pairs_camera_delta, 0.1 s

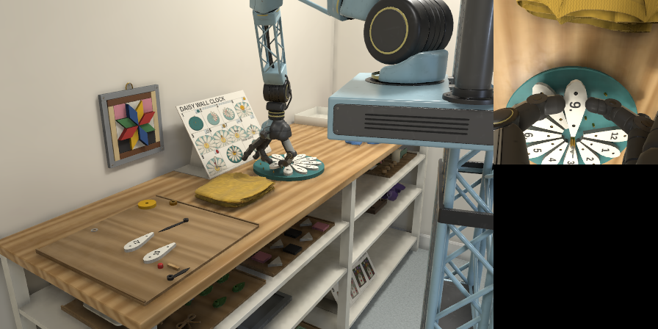R 107 -2 1673, 0 94 34, -81 -20 55, 27, tips 0 -27 158, 30 122 159, 0 24 160, -30 110 169. Base. Camera 583, -3 -95 -32

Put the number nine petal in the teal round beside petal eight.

position x=+0 y=+3 z=+1 rotation rx=-0.1 ry=+0.2 rz=-0.5 grip=-14 thumb thumb_x=+0 thumb_y=+9 thumb_z=-5 index index_x=+0 index_y=+0 index_z=+0 middle middle_x=+0 middle_y=-14 middle_z=-7 ring ring_x=+0 ring_y=+4 ring_z=-3 | base forward=+0 left=+0 turn_left=+0.0
